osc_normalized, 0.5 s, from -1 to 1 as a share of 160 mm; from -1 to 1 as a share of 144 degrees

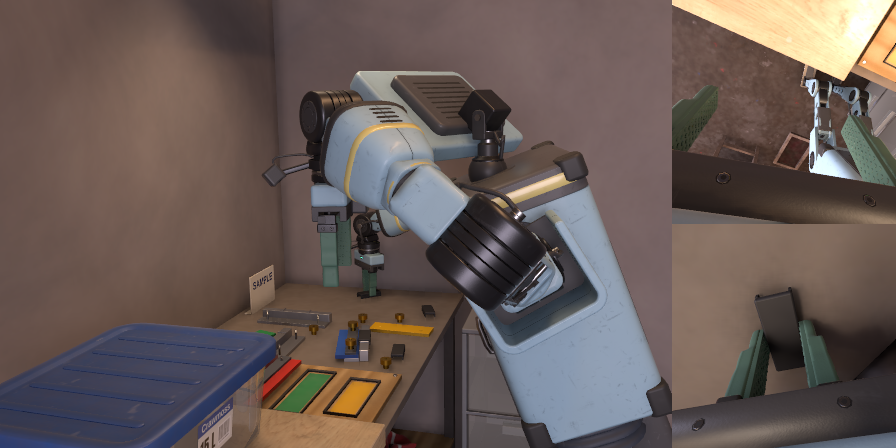R 397 -736 20, 0 -1 -100, 55 -83 1, 28. L 311 368 365, 0 1 -100, 0 -100 -1, 110. Base. Camera 160 1282 589, 16 -97 -17, -99 -16 -3

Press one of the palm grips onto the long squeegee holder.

[0.067, 0.270, 0.438, 0.003, 0.002, 0.019, 1.00, 0.000, 0.000, 0.000, 0.000, 0.000, 0.000, -1.00, 0.000, 0.000, 0.000]
